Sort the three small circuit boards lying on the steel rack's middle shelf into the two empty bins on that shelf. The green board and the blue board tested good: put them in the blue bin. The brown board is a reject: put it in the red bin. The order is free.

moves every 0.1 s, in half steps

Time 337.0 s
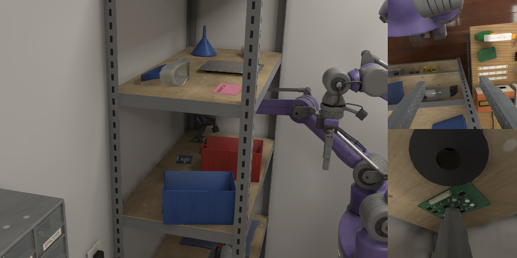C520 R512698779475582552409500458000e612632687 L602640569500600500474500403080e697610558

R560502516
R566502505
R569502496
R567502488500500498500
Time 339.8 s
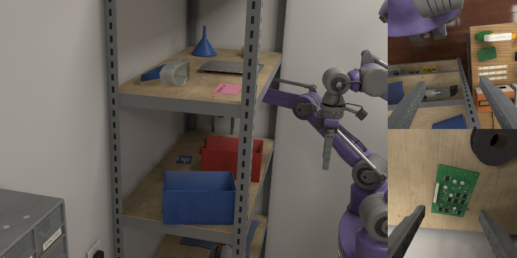C520 R539692778505596529403498525080e616632692 L602640569500600500474500403080e697610558

R502496498493520497500
R502502498495516497500
R500510498498510498500
R500516500498506498500
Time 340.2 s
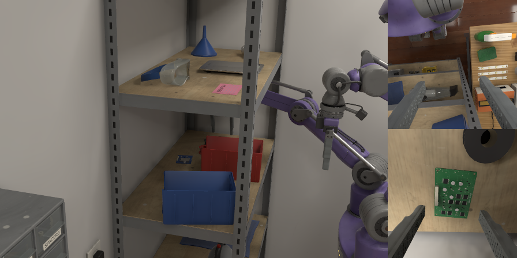C520 R539693777509596525406500535080e613638695 L602640569500600500474500403080e697610558

R500514500
hold
hold
hold
R500508500
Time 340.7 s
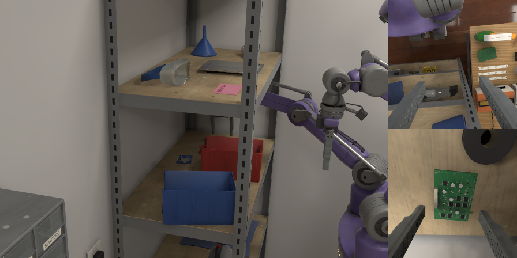C520 R539695777510597524407500536080e613639695 L602640569500600500474500403080e697610558

R498518500
R498524500
R500524500
R500520500
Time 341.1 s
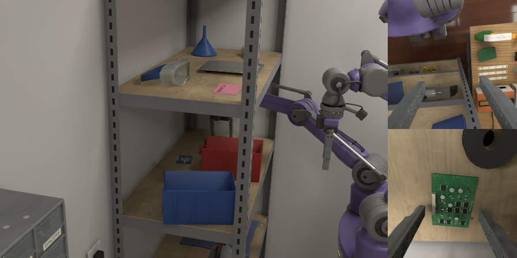C520 R539699777510597524407500536080e613639695 L602640569500600500474500403080e697610558

R500516500
hold
hold
hold
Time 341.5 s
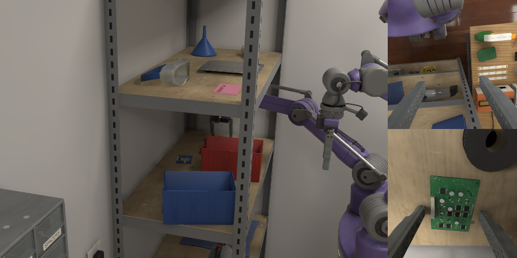C520 R539701777509596525407500536080e613638695 L602640569500600500474500403080e697610558

R500504500500500500474
hold
hold
hold
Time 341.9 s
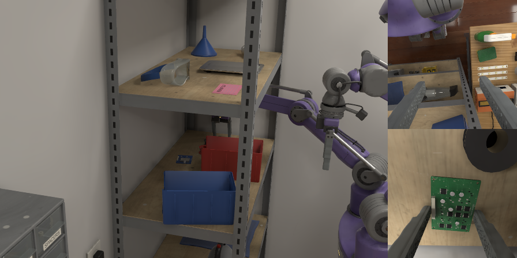C520 R539701777509596525407500536063e613638695 L603640569500600500474500403080e697610558

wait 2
R500498500
R500488500
R500476500
R500466500
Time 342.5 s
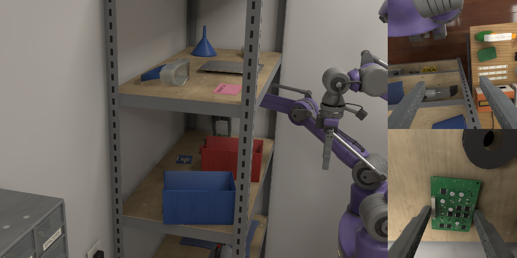C520 R539698777509597524407500536063e613638695 L602640569500600500474500403080e697610558

R500470500
hold
hold
R500500500
hold
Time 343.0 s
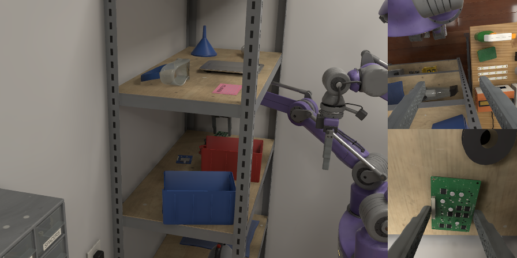C520 R539695777509596525407500536063e613639695 L602640569500600500474500403080e697610558

R502500500500498502500
R506502501501494504500
R510502500502490508500
R516502499502484512500
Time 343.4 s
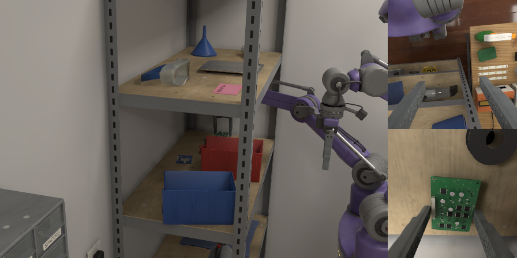C520 R540695777506597526405497532063e616633693 L602640569500600500474500403080e697610558

R520502496506480517500
R523500491506476521500
R523494483508474521500
R522488477510472520500
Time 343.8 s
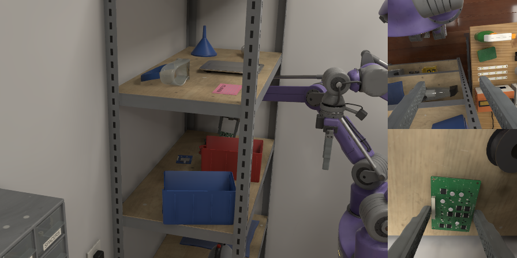C520 R545695775487595530403482515063e627617686 L602640569500600500474500403080e697610558

R518482470511472522500
R514474460511472522500
R510466449513472522500
R506456438515472522500
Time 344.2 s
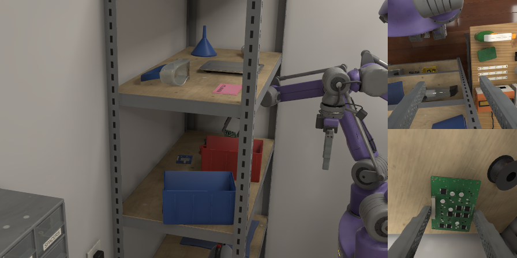C520 R548690767465588533406466492063e639606675 L602640569500600500474500403080e697610558

R501448424515474522500
R497442415515474522500
R492442410514474520500
R489442406516476519500
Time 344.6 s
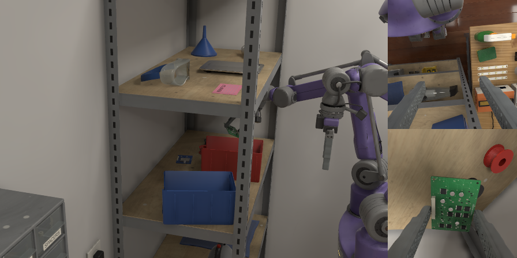C520 R548678749446577534416455470063e652598660 L602640569500600500474500403080e697610558

R487442405516478517500
R484444403513480516500
R482448404513480514500
R482452402513482514500
